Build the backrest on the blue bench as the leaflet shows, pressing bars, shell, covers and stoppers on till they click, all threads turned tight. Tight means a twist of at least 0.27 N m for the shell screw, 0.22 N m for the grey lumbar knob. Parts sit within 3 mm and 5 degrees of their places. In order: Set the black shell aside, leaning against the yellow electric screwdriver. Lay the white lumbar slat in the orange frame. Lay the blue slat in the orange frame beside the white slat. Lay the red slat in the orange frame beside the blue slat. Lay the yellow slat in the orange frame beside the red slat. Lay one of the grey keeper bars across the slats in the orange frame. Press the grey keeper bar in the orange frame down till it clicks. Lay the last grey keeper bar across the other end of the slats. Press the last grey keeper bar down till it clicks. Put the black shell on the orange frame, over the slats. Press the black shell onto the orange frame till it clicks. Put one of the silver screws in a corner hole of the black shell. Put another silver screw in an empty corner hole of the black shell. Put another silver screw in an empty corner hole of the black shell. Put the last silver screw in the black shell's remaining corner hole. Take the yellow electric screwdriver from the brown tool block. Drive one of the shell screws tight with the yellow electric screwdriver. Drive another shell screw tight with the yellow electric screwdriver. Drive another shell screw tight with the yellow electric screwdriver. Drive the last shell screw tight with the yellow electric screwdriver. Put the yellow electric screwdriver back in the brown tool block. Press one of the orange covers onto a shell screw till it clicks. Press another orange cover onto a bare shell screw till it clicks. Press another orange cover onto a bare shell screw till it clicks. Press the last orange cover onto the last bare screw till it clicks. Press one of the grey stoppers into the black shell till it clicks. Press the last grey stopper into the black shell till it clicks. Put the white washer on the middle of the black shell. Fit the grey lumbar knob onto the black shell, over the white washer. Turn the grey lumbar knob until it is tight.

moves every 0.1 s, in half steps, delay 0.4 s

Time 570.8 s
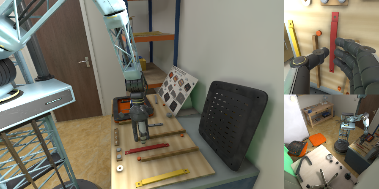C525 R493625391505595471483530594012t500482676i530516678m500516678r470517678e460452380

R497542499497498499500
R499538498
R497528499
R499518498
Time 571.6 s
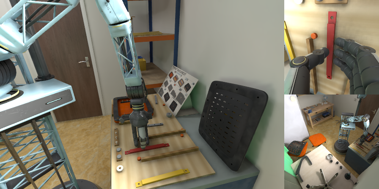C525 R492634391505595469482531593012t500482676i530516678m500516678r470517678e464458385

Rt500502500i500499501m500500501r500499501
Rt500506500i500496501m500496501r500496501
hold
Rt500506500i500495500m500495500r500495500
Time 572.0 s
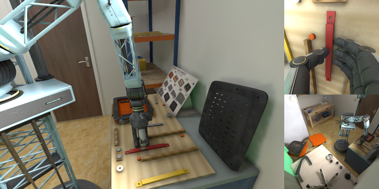C525 R492636391505595469483531593011t500482676i530515678m500516678r470516678e465460386

Rt500506500i500494500m500494500r500494500
Rt500502499i500498499m500499499r500499499
Rt500505498i500497499m500498499r500498499
Rt500509495i500495497m500496497r500496497
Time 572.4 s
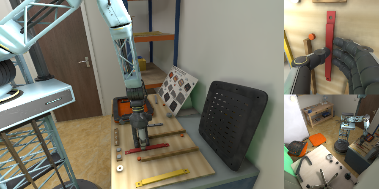C525 R492636391505595470482531593006t500484676i530513679m500513678r470513678e465460386

Rt500506497i500497498m500497499r500497499
Rt500507497
Ri500496498r500497499
Rt500508497m500497499
hold
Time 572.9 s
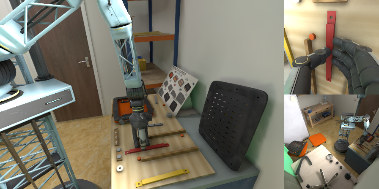C525 R492636391505595469483531593001t500486676i530511678m500511678r470511678e465460386

Rt500510496i500495498m500496498r500496498
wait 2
R500498500
R500492500
R500486500
R498480504e494486485
R494470517501494502500t500511496m500496499r500496499
R488462535503488501500
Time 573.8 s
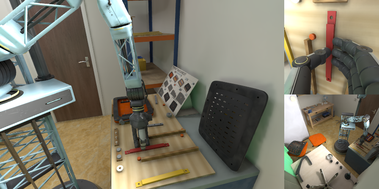C525 R492636391505595469483531593001t500486676i530510678m500510677r470510677e465460386

R479464566504478502500
R468472591505466504500
R468480603505458504500
R465482602507454503500
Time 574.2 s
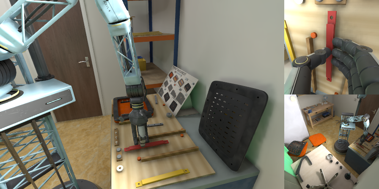C525 R492631393506595470480531593000t500487676i530510678m500510677r470510678e463457384

R464482600507450503500
R466480599505448501500
R467482601504446500500
R464482600504446500500
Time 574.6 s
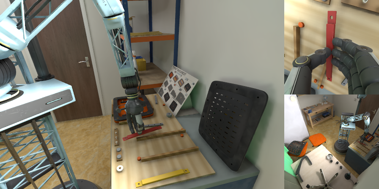C525 R486626411511596475457527586000t500487676i530510678m500510678r470510678e459452390

R464482600503444498500
R468482598502444496500
R469482600501444495500e480494540
R467482601500446493500
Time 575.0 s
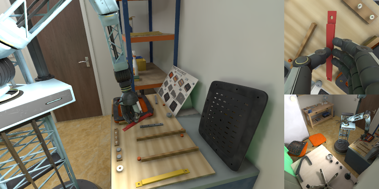C525 R480622432518597484429524566000t500487676i530510678m500510678r470510678e455449398

R466482599500448493500
R465482602499450491500
R466484604499452491500
R465490602497456490500
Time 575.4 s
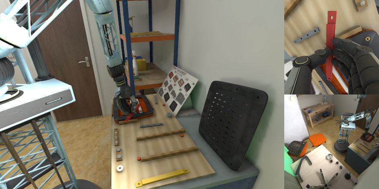C525 R474619450524597492411525538000t500487676i530510678m500510678r470510678e450447407

R467512594497462490500
R474538581498468492500
R485562549500482496500t500511495i500496499r500495498
R495564519
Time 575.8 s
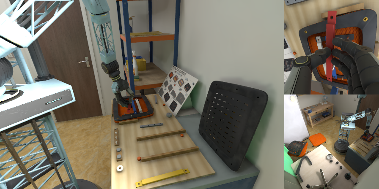C525 R468615474531595502405531500000t500487676i530510678m500510678r470510678e445447417

R497544499
hold
hold
hold
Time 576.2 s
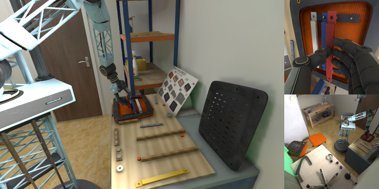C525 R464622487534594505408535482000t500487676i530510678m500510678r470510678e445455430

hold
hold
hold
R501498497
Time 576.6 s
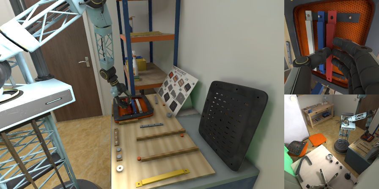C525 R463628488535594506408535482000t500487676i530510678m500510678r470510678e447459432

hold
hold
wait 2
R501500497499500503500
R501502497
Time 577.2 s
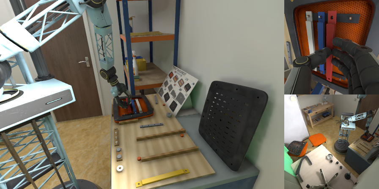C525 R463627487535594506408535483000t500487676i530510678m500510678r470510678e447459432

R502504499
R500508500
R500508500
R499508498
R499508498
hold
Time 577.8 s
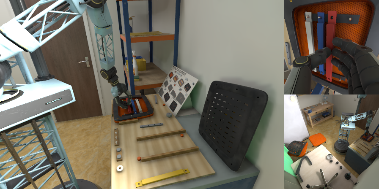C525 R464628487534594506408534482000t500487676i530510678m500510678r470510678e447459432

hold
hold
R500504500
R500508500
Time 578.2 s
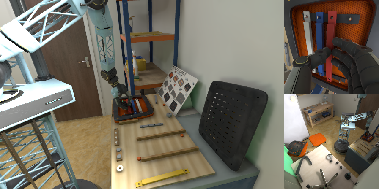C525 R464630487534594506408534482000t500487676i530510678m500510678r470510678e448461432

R500510500
R497508499t500509496i500498500r500496499
R500504500t500503499i500499500m500499500r500499500
Rt500499500i500501500m500501500r500501500
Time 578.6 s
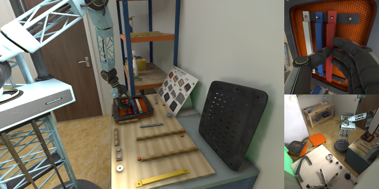C525 R464631487534594506408534482000t500487676i530510678m500510678r470510678e448461432

hold
Rt500499500m500501500r500501500
Rt500498500i500501500m500501500r500501500
Rt500496500i500503500m500503500r500503500
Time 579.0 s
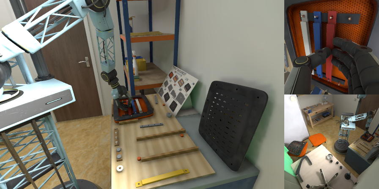C525 R464632487534594506408534482001t500487676i530511679m500511678r470511678e449463433

Rt500495500i500505500m500505500r500505500
Rr500505500
Rr500503500
hold
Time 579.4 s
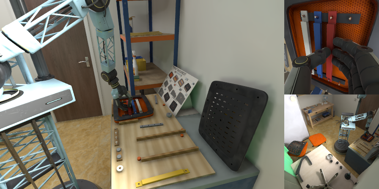C525 R464632487534594506408534482003t500486676i530512678m500512678r470512678e449463433

hold
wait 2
R502500499
R503498501
R503496501
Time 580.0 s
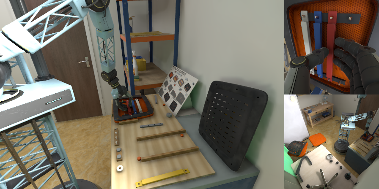C525 R464632487534594506408534482013t500481676i530517678m500517678r470517678e449463433

hold
hold
hold
R505478485500504500500e501482478
R513458467501508502500e498462462
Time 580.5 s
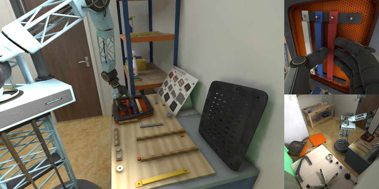C525 R464632487534594506408534482013t500481676i530517678m500517678r470517678e449463433

R525460436502514503500
R534480412503520505500
R539498398501526506500
R542500394501530506500
R540500395501532506500
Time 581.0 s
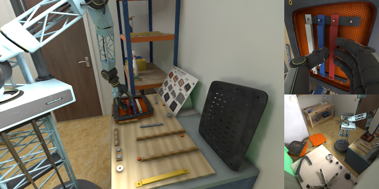C525 R465629486534594505407534484013t500481676i530517678m500517678r470517678e449459429

R539498398501534506500
R541500397501534506500
R539500398501536506500
R539500398500538504500
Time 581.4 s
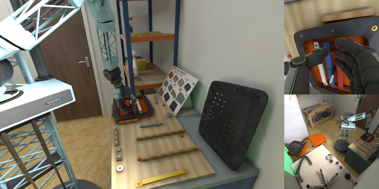C525 R471625468531595502405531499013t500481676i530517678m500517678r470517678e452454417

R537500399500538504500
R539500398500538504500
R539498398498538504500
R539498398498540504500
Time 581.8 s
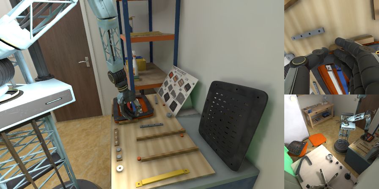C525 R480625444526596496407527525013t500481676i530517678m500517678r470517678e455451404

R538500400498540501500e511502440
R540500399498540501500e513504439
R539500398498538501500e510504443
R538500400496538500500e509504445
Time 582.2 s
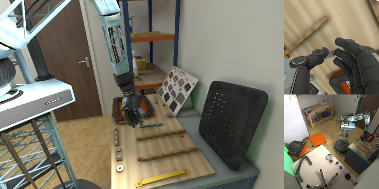C525 R486625426522597491415524546013t500481676i530517678m500517678r470517678e457450392

R537500399496538500500
R539500398496536498500
R540500395496534498500
R541500397496532498500
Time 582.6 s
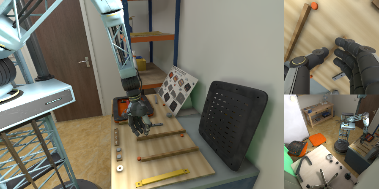C525 R495625402517597483433523570013t500481676i530517678m500517678r470517678e459450380

R539498398496532498500
R538500400495528496500
R534500405493524497500
R531500419496520498500
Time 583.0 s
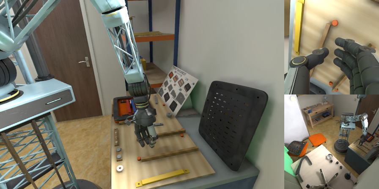C525 R501625384513597478450525583013t500481676i530517678m500517678r470517678e460451369

R527498435497514499500
R514498461499508498500
hold
hold
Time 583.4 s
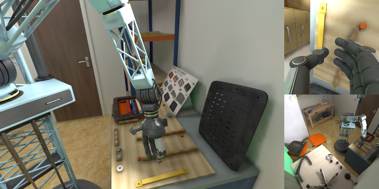C525 R509625363509596473469529591013t500481676i530517678m500517678r470517678e461454359

hold
hold
R499516498498500501500
R498534501
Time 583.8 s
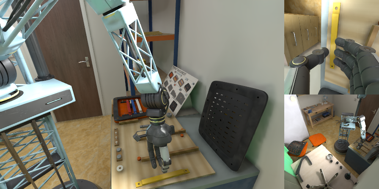C525 R513625352507595471478530593013t500481676i530517678m500517678r470517678e461455354

R498544501
R498540501
R498528501
R500520500e510516501
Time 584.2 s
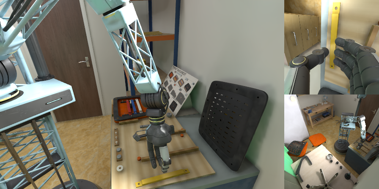C525 R513625352507595471478530593013t500481676i530517678m500517678r470517678e461455355

R502514499e508512498
R499514498e507512500
Re505506504
Rt500503499i500498500m500499500r500499500
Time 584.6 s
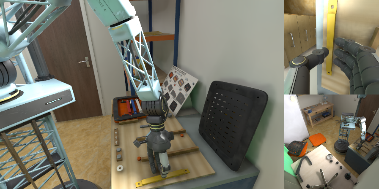C525 R512634352507595470478531593013t500481676i530517678m500517678r470517678e466461357

Rt500506499i500496500m500496500r500496500
Rr500496501
Rt500506500i500496501m500496501
Rt500505500i500496500m500496500r500496500
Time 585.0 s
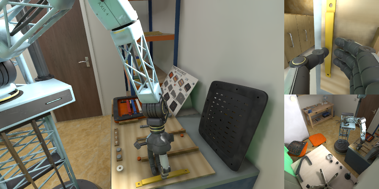C525 R512636352507595470478531593012t500481676i530516678m500516678r470516678e467463357

Rt500505500i500495500m500496500r500495500
Rt500506500m500495500r500495500
Rt500504498i500498499m500499499r500499499
Rt500506497i500498499m500498499r500499499
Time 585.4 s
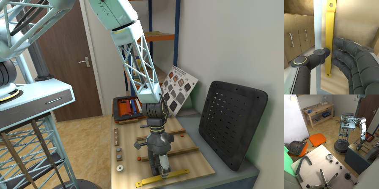C525 R512636352507595470478531592005t500484676i530512678m500512678r470512678e467463357

hold
Rt500509497i500495499m500496499r500496499
R498504501
Rt500510497
